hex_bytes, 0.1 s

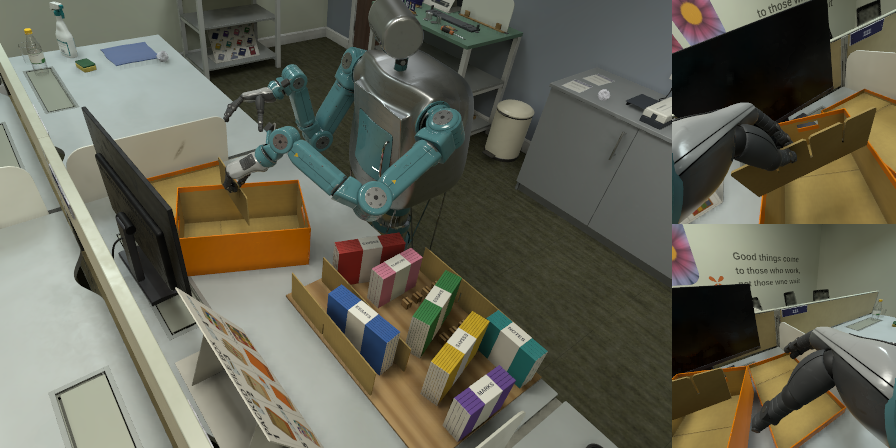R -243 800 1410, -27 70 -66, -96 -12 26, 96, tips 15 -12 123, 21 106 124, 4 106 125. L -227 848 1139, -22 92 32, 86 3 51, 0, tips 16 -41 125, 21 -54 125, 4 -55 126. Base. Camera 1862, 4 65 76, 100 -7 0

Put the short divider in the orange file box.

8008008008008008000008008008008008008008008008008177FF809800800800FFF800800800800800800800800800800800800
